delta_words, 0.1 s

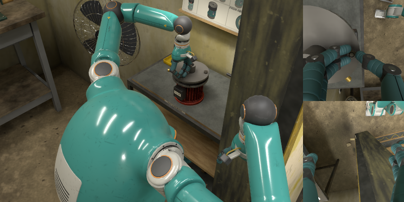R 217 723 509, 0 100 0, -53 0 85, 126, tips 0 -75 146, 12 74 147, -12 74 147. L 100 847 1125, -1 100 0, -80 -1 -59, 7, tips 0 12 144, 12 -12 146, -12 -12 146. Base. Camera 1024, -2 66 75, 100 3 0

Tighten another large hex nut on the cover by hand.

R near 1 L away 1 cw 27 close 7t500495498i500505498m500505498 B500500500
